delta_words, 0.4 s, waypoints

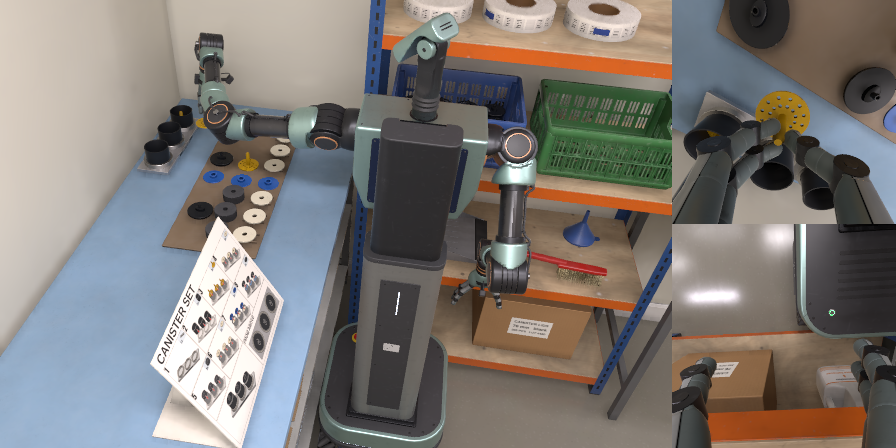R 517 1543 1388, 0 100 1, -99 0 17, 126, tips 0 -75 146, 12 74 147, -12 74 147. L -395 1095 1798, -17 98 -3, 33 3 -94, 1, tips 0 8 146, 12 -12 147, -12 -9 147. Base. Camera 2070, 2 66 75, 100 -3 0

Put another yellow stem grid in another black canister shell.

R right 0 tipaway 0 L left 119 up 19 near 29 tipnear 2 cw 13 tipright 1 close 1t500497499i500503499m500501499 B500500500
